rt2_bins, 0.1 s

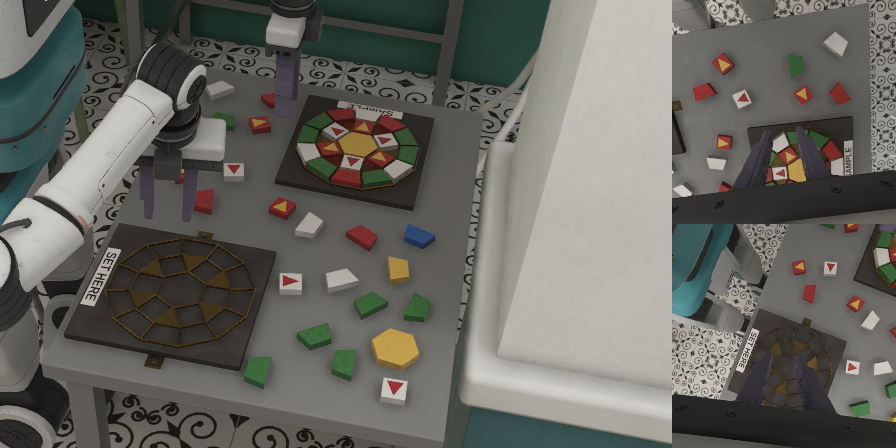R 334 -159 987, -11 21 -97, 97 22 -6, 37. L 424 165 951, 0 0 -100, 0 100 0, 37. Base. Camera 655 -1116 1896, -8 73 -68, 98 18 8

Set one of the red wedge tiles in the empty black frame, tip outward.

0 127 135 126 121 124 129 181 128 128 128 128 128 128 181 128 128 128
